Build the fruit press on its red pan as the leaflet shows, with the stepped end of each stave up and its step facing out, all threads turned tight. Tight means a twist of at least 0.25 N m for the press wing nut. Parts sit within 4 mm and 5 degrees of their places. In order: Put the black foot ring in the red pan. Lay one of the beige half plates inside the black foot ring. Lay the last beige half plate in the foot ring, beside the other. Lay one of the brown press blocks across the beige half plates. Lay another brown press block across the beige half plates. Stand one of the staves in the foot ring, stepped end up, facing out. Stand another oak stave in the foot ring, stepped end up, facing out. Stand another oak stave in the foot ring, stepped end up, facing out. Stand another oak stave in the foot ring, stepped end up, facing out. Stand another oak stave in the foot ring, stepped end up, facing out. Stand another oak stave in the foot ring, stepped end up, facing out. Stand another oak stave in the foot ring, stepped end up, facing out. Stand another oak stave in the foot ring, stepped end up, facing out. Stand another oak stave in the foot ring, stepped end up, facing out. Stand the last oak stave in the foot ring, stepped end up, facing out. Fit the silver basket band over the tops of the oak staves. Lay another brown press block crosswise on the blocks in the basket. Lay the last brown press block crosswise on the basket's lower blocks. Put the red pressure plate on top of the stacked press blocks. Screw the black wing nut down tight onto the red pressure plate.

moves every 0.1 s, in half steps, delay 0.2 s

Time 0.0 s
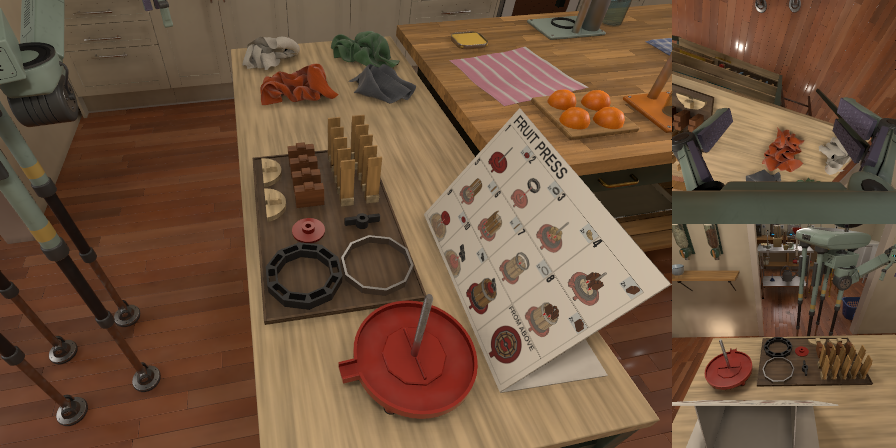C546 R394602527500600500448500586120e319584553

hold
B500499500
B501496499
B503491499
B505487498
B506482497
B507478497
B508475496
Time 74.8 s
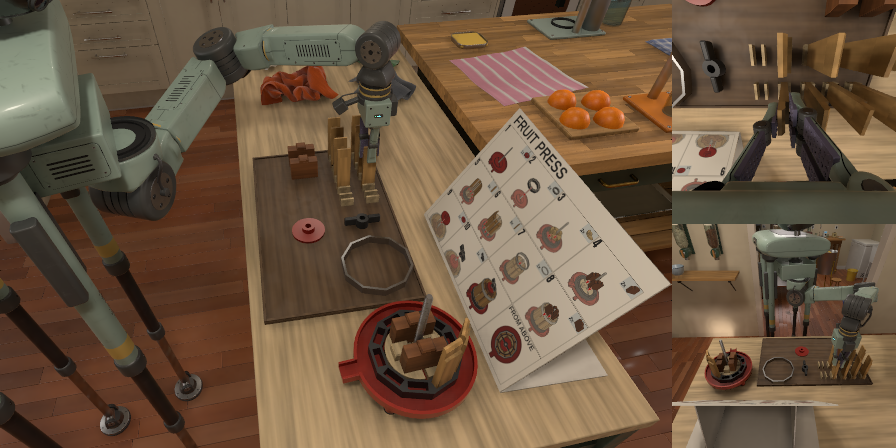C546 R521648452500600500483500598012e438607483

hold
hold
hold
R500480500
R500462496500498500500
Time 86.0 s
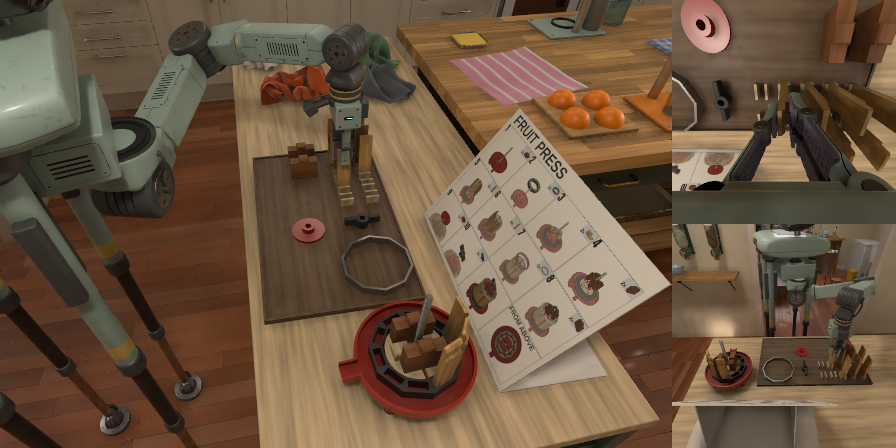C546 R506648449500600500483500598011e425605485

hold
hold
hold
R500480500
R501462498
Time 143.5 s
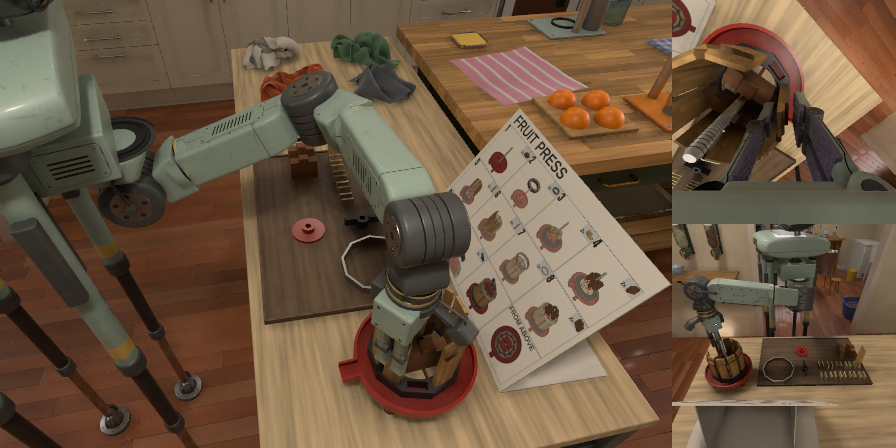C546 R523641326499600500437500423023e493595409

R497442508500504500500
R494456527500512500500
R492470554500524500500
R486484586500538500500
R481496611502548501500
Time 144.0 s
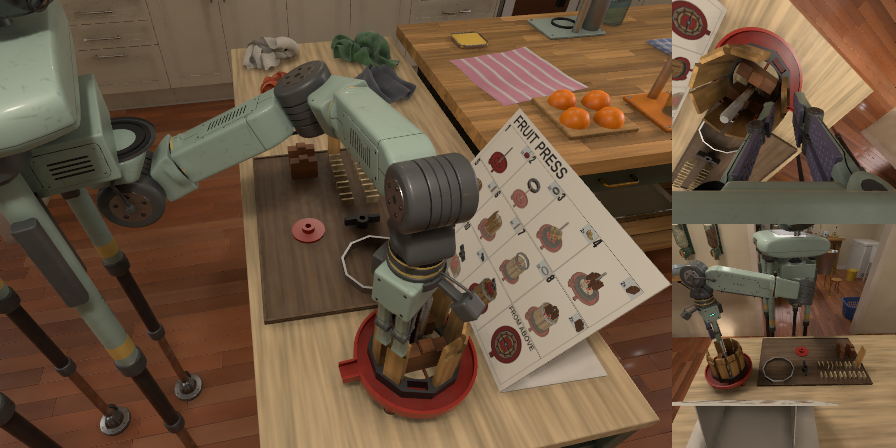C546 R522628332499600500430500429023e490590413

R478504631502556501500
R479506634501556503500
R481508635501556503500
R482508636502556501500e444520611
R481508637502556501503e424502608
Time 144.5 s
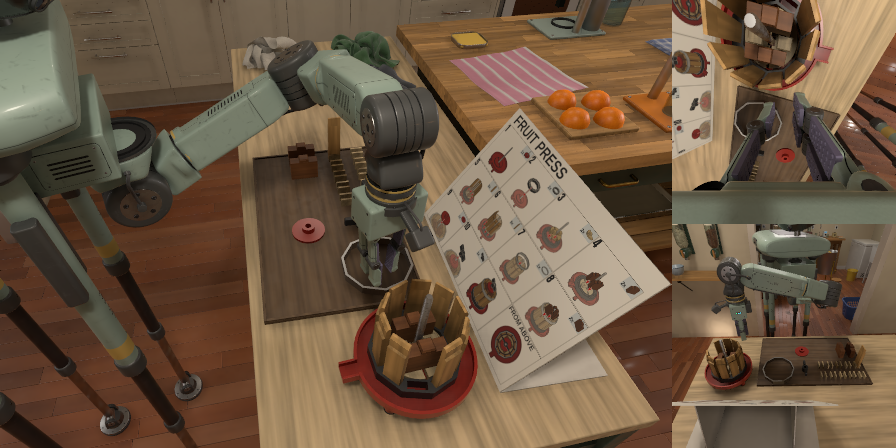C546 R518628360500600500407500464023e483596442

R480506636502556501503e415500600
R481508635501558503500e409502591
R481510635501558503500e405504582
R481508635502556501500e399500573
R480506636502556501500e398502563
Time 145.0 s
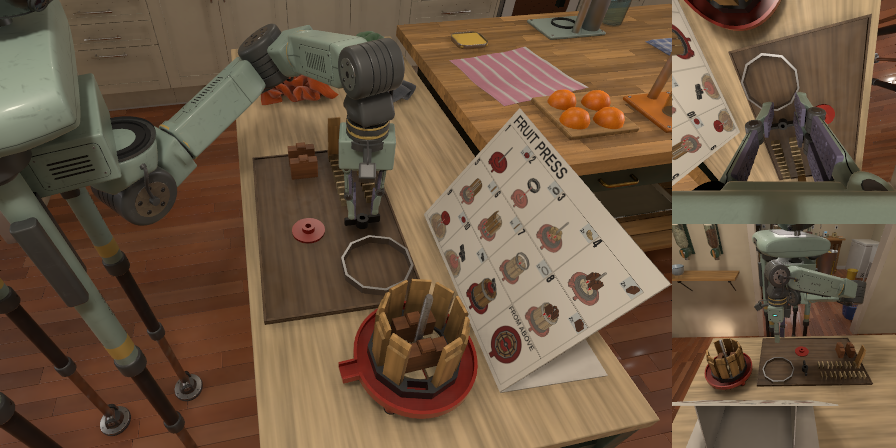C546 R513630396500600500401500515026e461597468

R479506634502556501500e401500551
R482508633502556501500e407506543
R482508633502556501500e410504533
R482508633499558502500e410494523
R480506632500556500500e423506520
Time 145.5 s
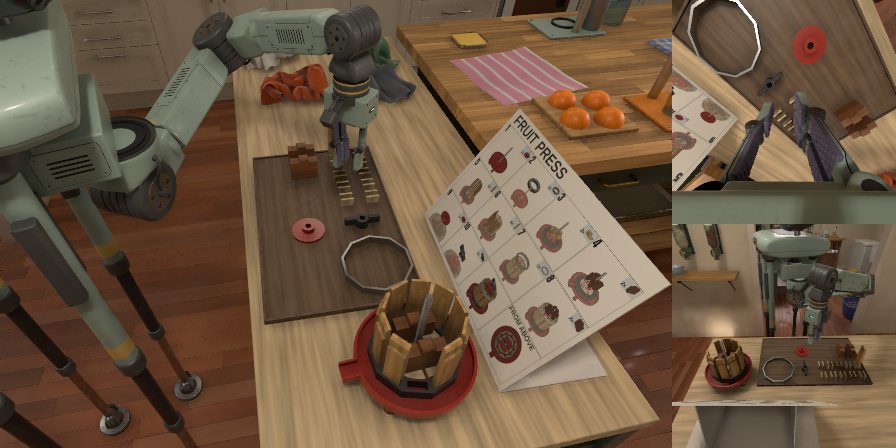C546 R507632435501600500425500566026e434599481

R481506635502556501500e430500513
R481508630502556501500e446508511
R483506627502554501500e458518511
R486506605503544499500e466506505
R489506581503534499500e475492498
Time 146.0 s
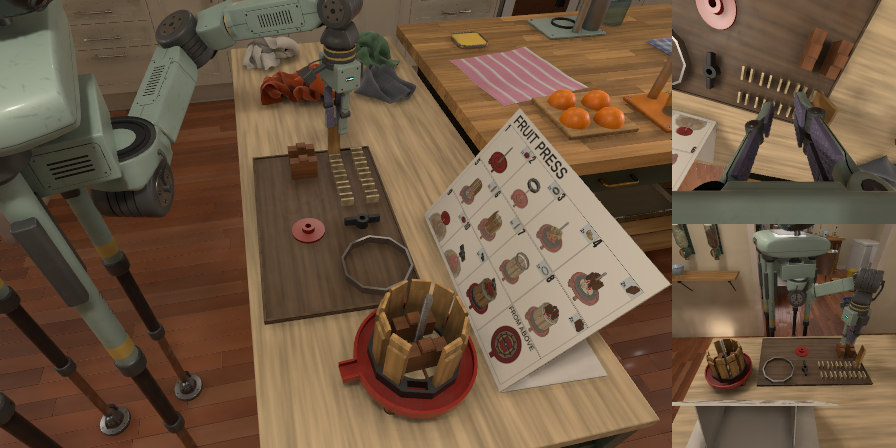C546 R501634469500600499466501594026e417601485

R494502546503522499500e487494499
R499502521e496498500
hold
R500500500
R500498500500500500500
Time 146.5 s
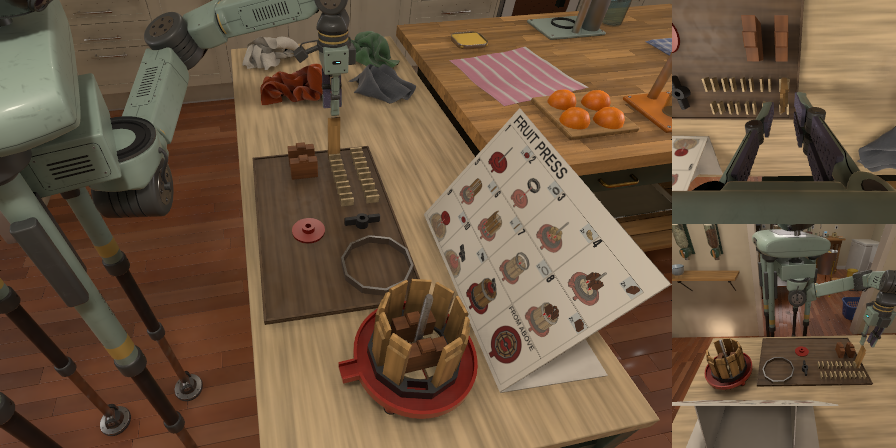C546 R500635481500600500483500598026e414600485

hold
hold
R501518498
R503536499
R503546499
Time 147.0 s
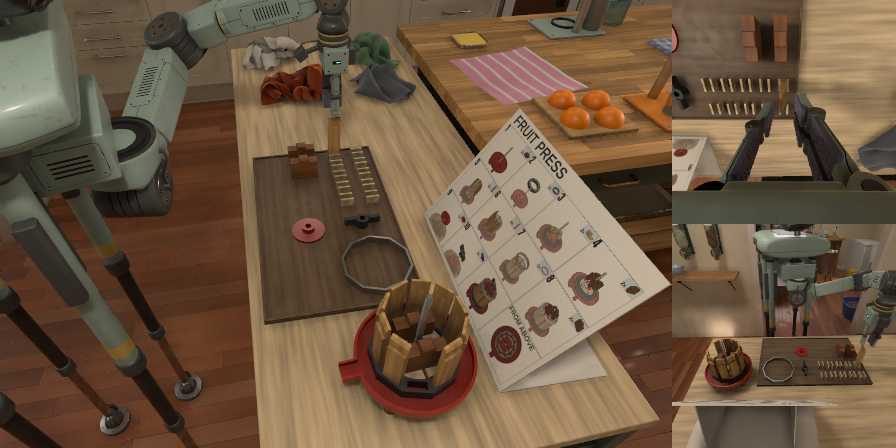C546 R500636481500600500483500598026e414601486

R501546498
R500544500
R500536500
R500524500
hold
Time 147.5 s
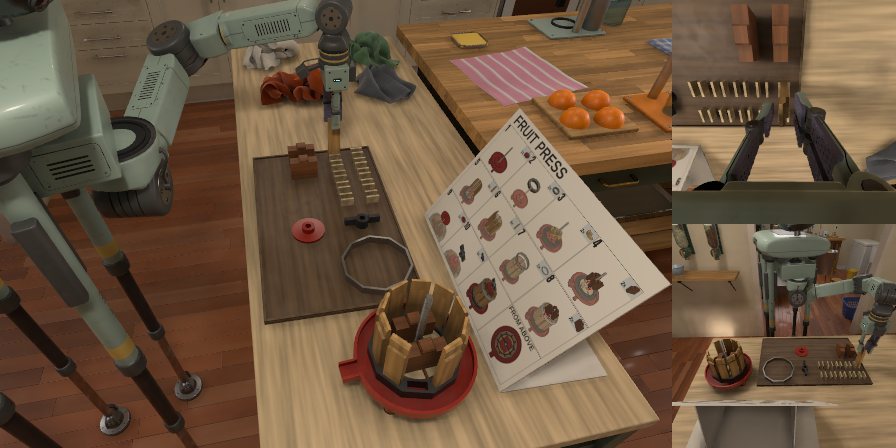C546 R500647481500600500483500598026e413606487

hold
R500498500500500500474
hold
hold
hold
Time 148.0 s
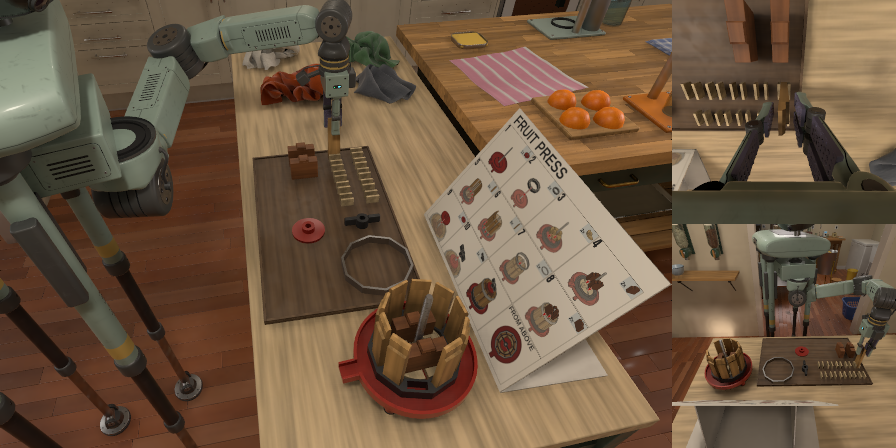C546 R500648481500600500482500598022e412607487

hold
hold
hold
hold
hold
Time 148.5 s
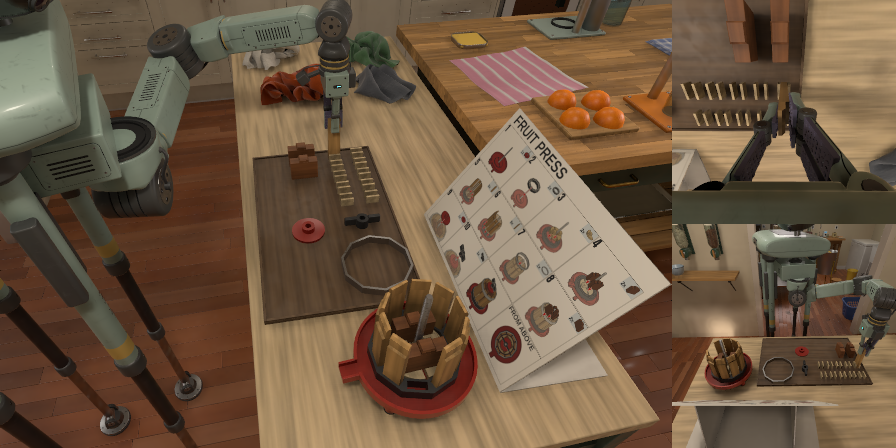C546 R500648481500600500482500598011e412607487

hold
R500482500
R499464497500498500500
R500460486500494500500
R502472468500486500500
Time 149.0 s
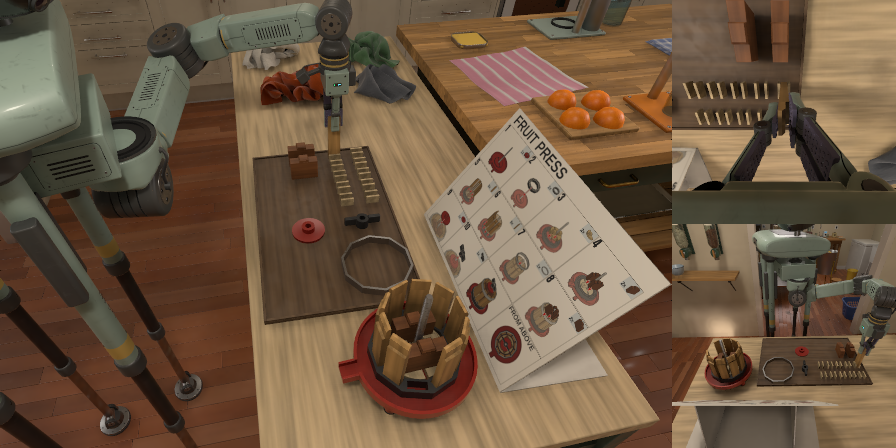C546 R500644481500600500482500598011e413605487

R503482436500472500500
R504486408500460500500
R505490384500450500500
R506492376498444499500e525452480
R507494369497444498500e532458480
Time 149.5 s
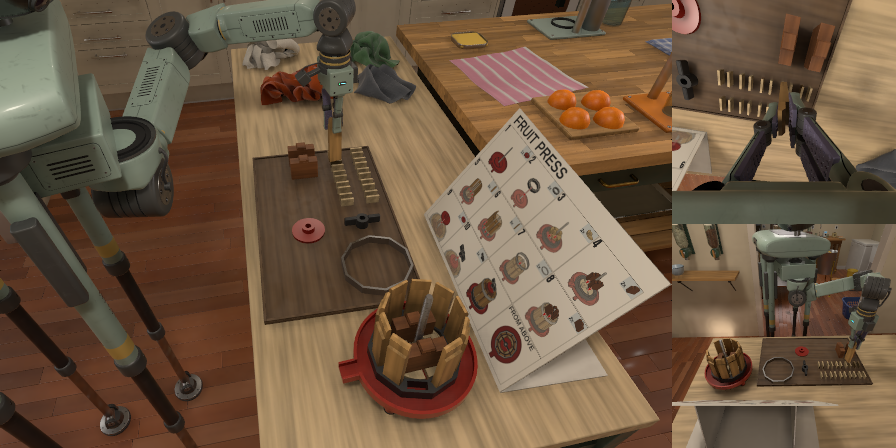C546 R501639462500600501455499589011e416598484

R506492368497442498500e546476484
R506492371497444498500e560500491
R506494368496442495500e569498485
R507494367496442495500e577496480
R506494371498444496500e588500473
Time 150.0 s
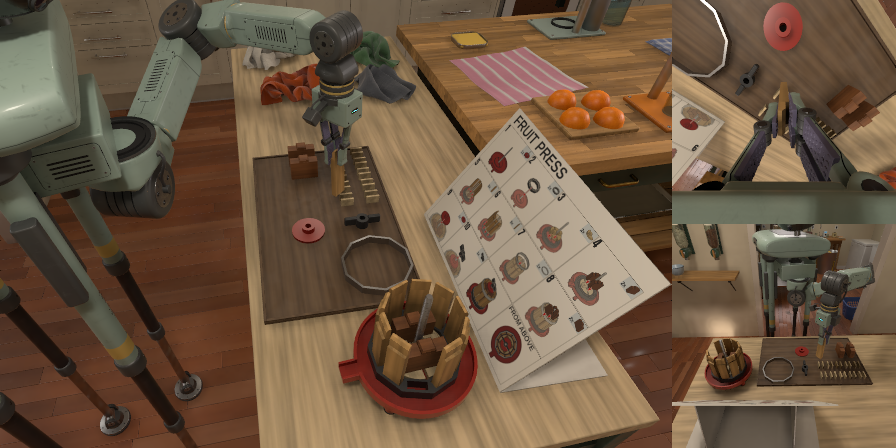C546 R503637428502600500417502555011e429592480

R507494369499444494500e601506465
R506494371499444494500e603504454
R506492368499442494500e608498438
R506492368500442496500e605490425
R507494369500444496500e601488412
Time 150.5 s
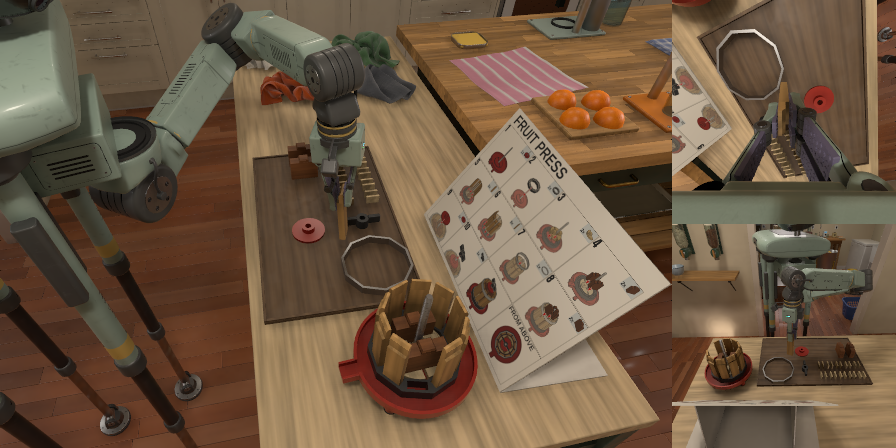C546 R504635394506600502400506507011e455591468

R507494369502444494500e599494400
R506494371502444494500e589492390
R506492371502444494500e582498382
R506492368500444496500e566488374
R508494372502444497500e554492371
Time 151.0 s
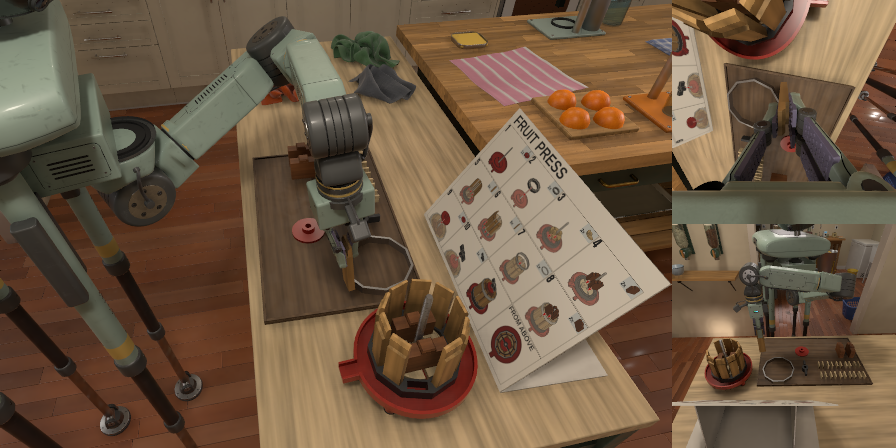C546 R506634360507599508410510458011e480588441

R514494374502444497500e544500367
R520496375501444498500e531500366
R538496384501444498500e515496372
R557494396499444497500e506498378
R573496419499446497500e503508395
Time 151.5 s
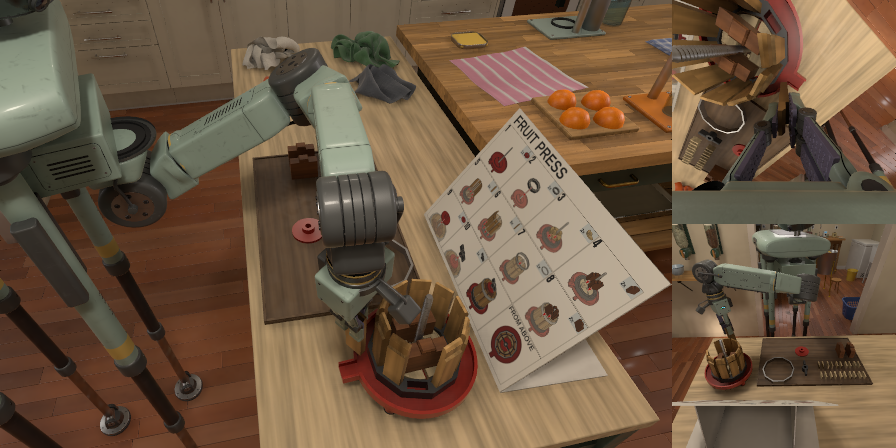C546 R512632324501599514446513417011e490587405

R579498446499450497500e501516413
R578500478499454497500
R568502505499458497500
R552502526499466497500
R536504533499474497500
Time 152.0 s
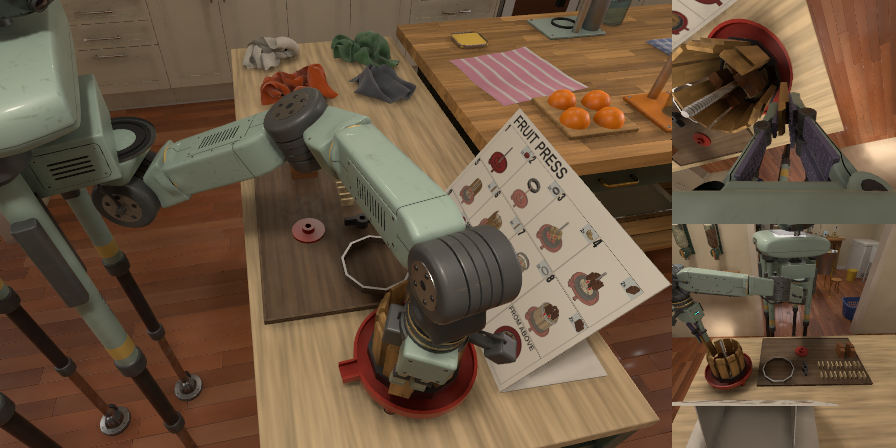C546 R530632315496599514485513402011e490590384

R518502523499486497500
R506500509
hold
hold
R499506502
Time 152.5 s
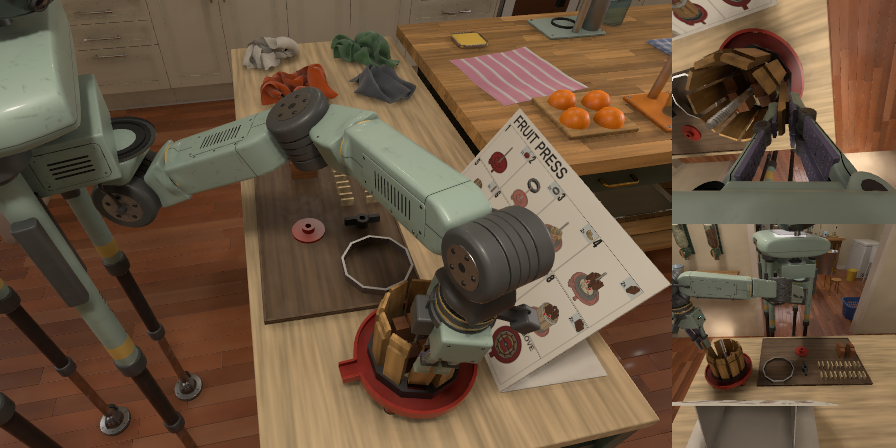C546 R533632319496599514494513401011e491591387

R499512502501498503500
R499512502
R500510500
R501506498
R502506497
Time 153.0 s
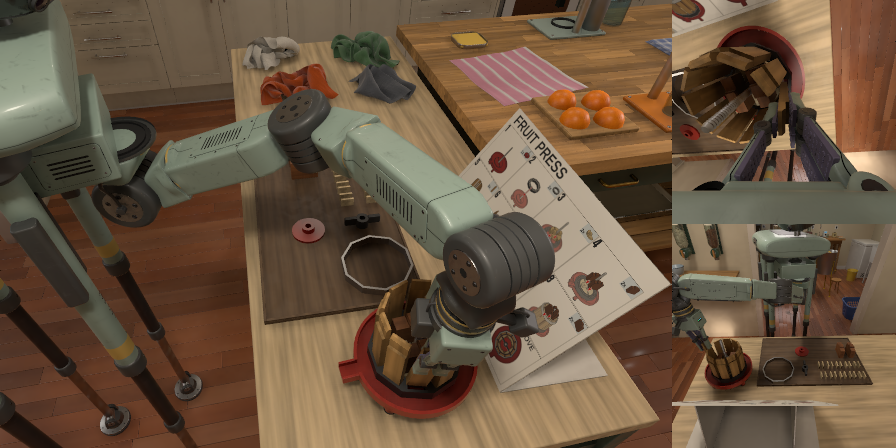C546 R533635319495599514494513401011e491592387

R504506498497500498500
R503506499494500498500
R501506506490500496500
R498508511488500497500
R496512514486500496500
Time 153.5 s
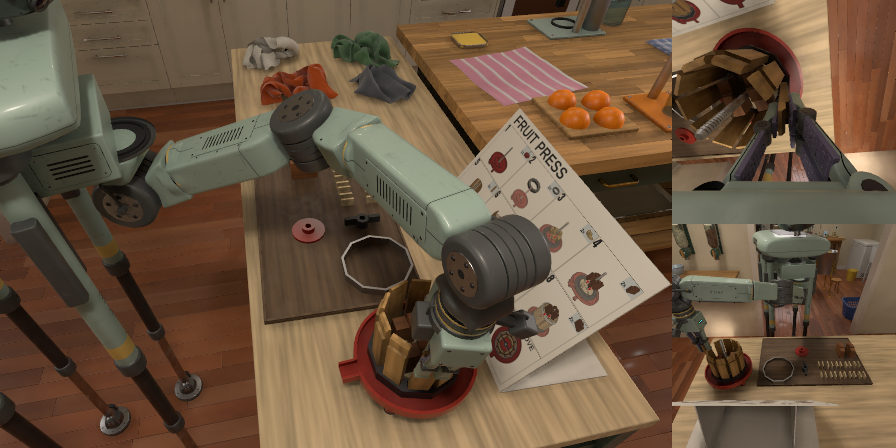C546 R534636319496599510494510401011e492592390

R493514515486500496500
R494514510489500498500
R497512505494500498500
R499512502
R501510503
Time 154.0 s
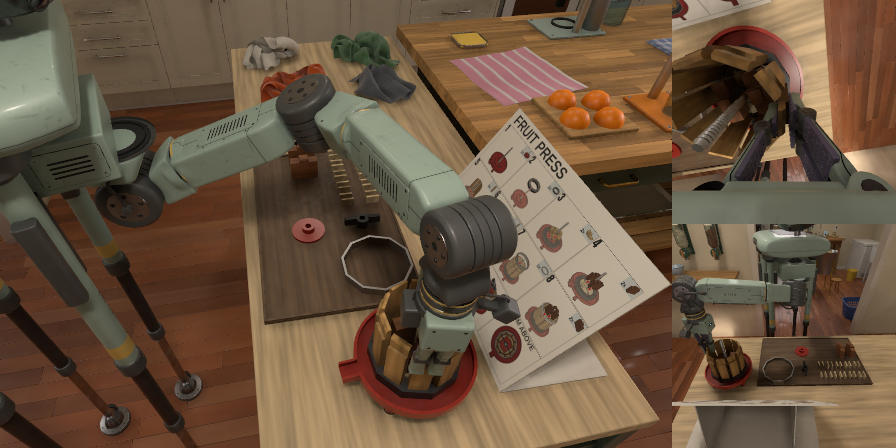C546 R532639322499600500495500400011e493593401

hold
hold
R500502500
hold
R500502500502500501512
hold
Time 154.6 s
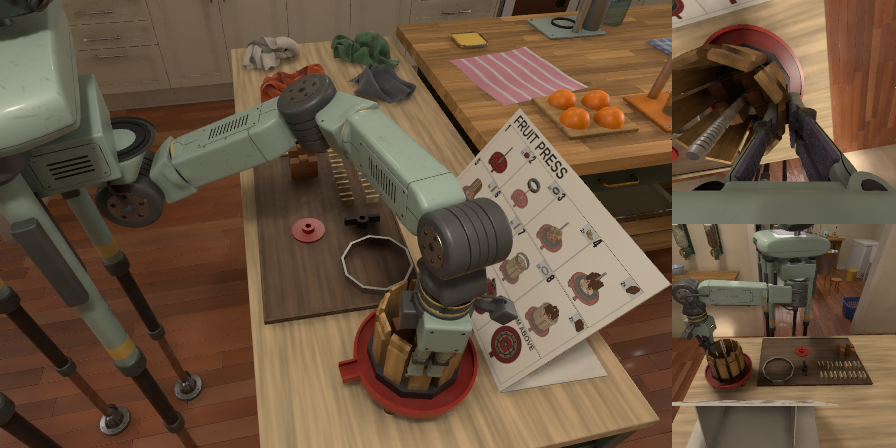C546 R532640322500600500494500400011e493593402

hold
hold
R500496500
R500476500
R500454500
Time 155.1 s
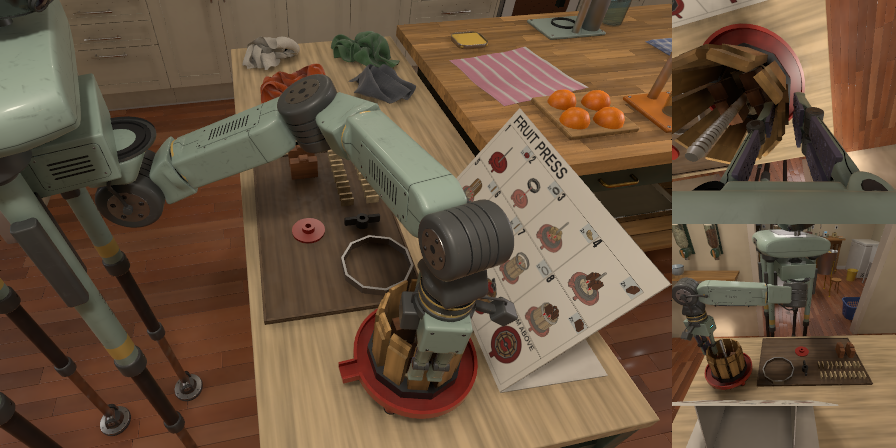C546 R532641322499600500495500400023e493593402

R497444501
R492448509
R477458528
R462466552500502500500e492490561
R450480579500504500500e493504593
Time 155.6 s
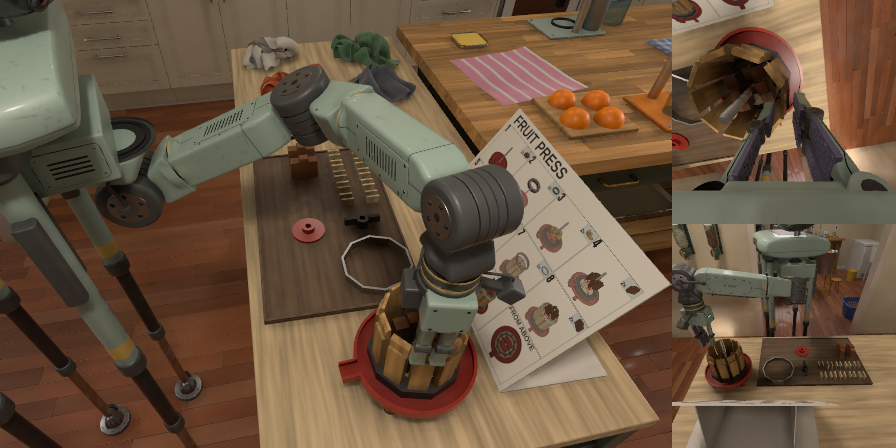C546 R529628326499600500494500400023e490587403

R444490602500506500500e484504615
R447504613500506500500e471504619
R455514609501506503500e467510612
R468534598501506503500e470522599
R482554584e477532585
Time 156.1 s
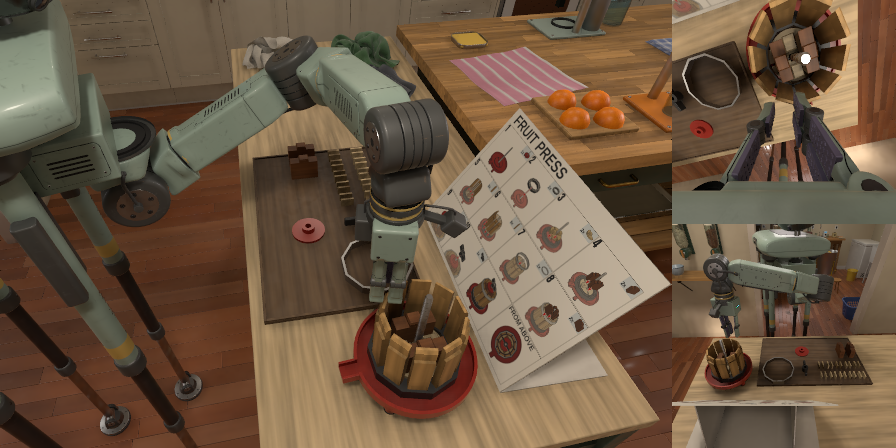C546 R517627349501600500490500401023e485588431

R499582573502504501500e484548573
R512598567
R518606557
R521602549
R516578534
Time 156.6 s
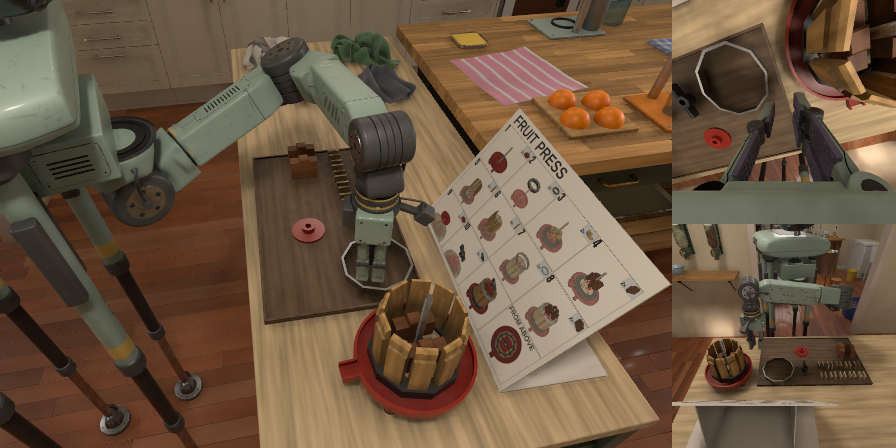C546 R518650369500600500487500401023e480600449

R513554525
R506526513
hold
hold
hold
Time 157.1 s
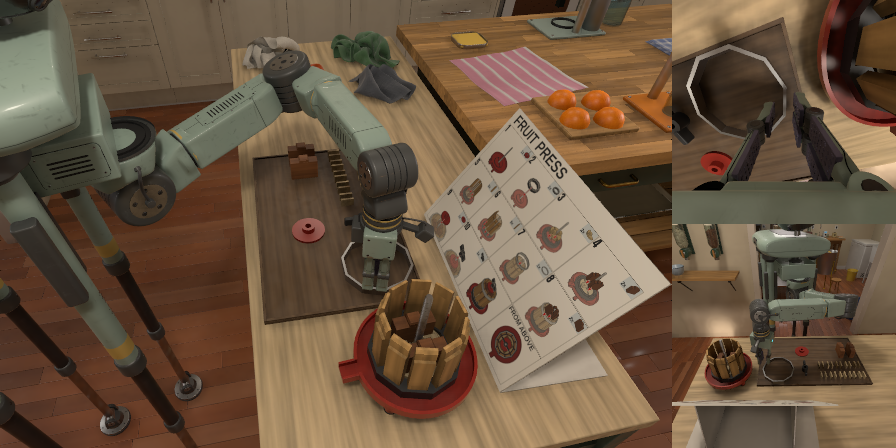C546 R520660374500600500487500401023e479606454

hold
R500514500
R498528499500502500500
R498536499
R501530498
R501518498
hold
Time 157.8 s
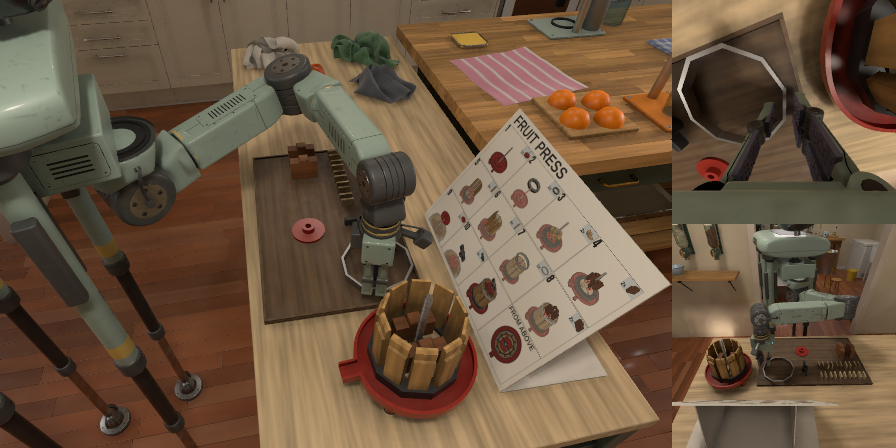C546 R520666374500600500486500401023e480609454

hold
R499500502500500500477
hold
R500500500
hold
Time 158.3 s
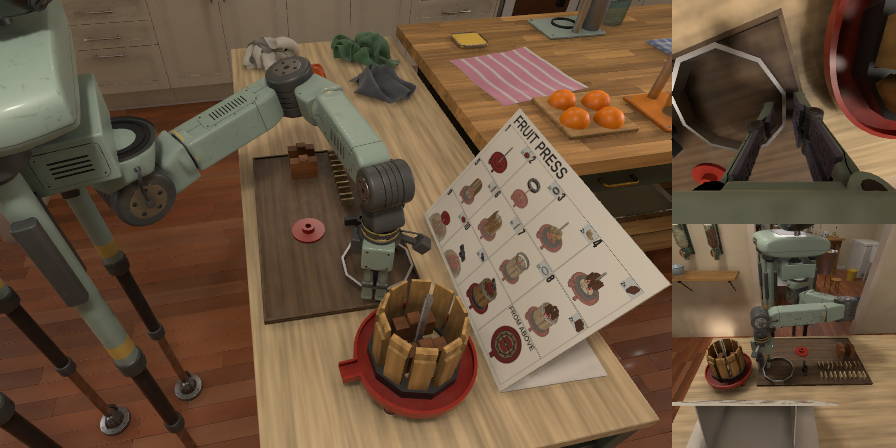C546 R520667374500600500486500401019e480610454

hold
hold
hold
hold
hold
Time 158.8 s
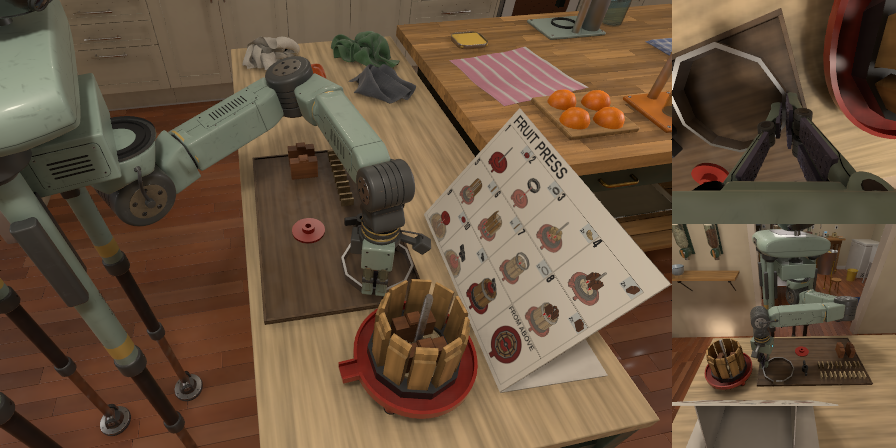C546 R520667374500600500486500401004e480610454

hold
R501474498
R502446494
R505412482500496500500
R510390469500494500500
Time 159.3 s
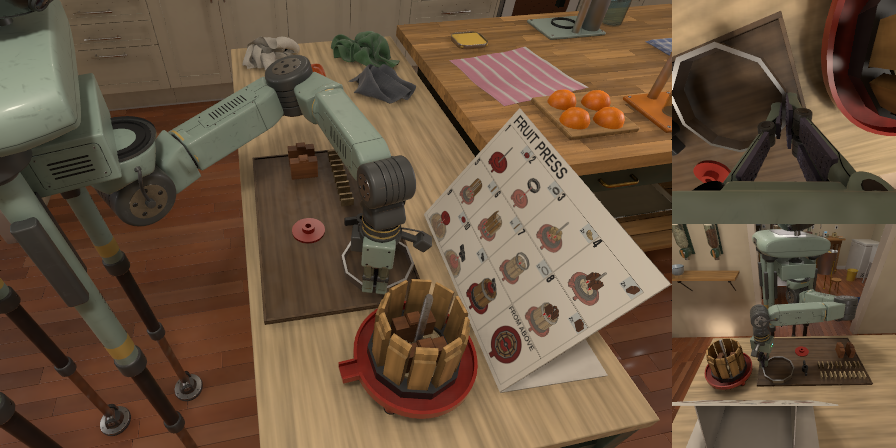C546 R520662373500600500486500401004e479607454

R515380455500494500500e517446444
R517378444500494500500
R517384433
R517396421500496500500
R520410406
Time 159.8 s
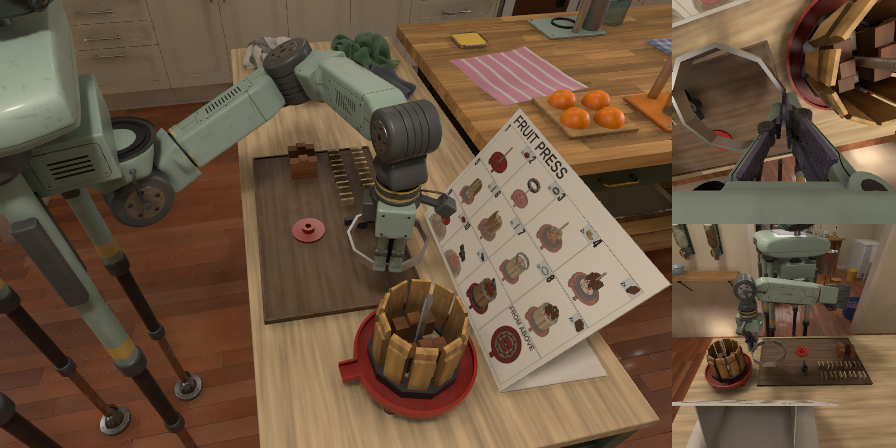C546 R524632361500600500491500400004e483593439

R523430401501498498500
R523456401
R520488406
R520522409
R520546416499498497500
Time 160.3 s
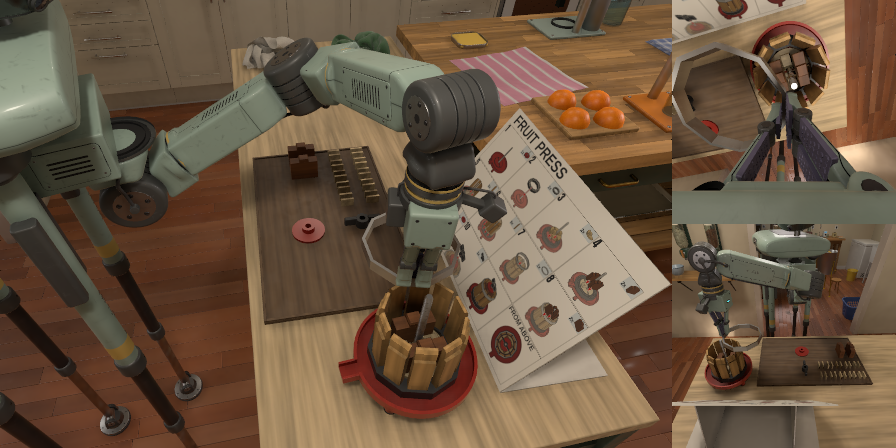C546 R529617334499600500493500400004e488585411

R517552435
R512542455500498500500
R507524478
R503510492
hold
